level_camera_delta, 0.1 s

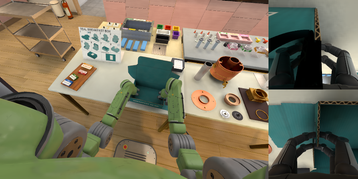R 241 740 385, 4 98 19, -97 0 23, 0, tips 18 3 136, 18 16 137, -18 7 135, -18 -7 135. L -11 771 465, 13 90 41, -96 1 28, 7, tips 19 11 128, 18 -12 127, -18 -12 129, -18 11 129. Base. Camera 1558, 0 85 53, 100 0 0

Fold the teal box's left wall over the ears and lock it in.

R500502500500500500500t500511492i500487496m500490495r500511494 L498518493504500500501t500501501i500500501m500501499r500498499 B500500500
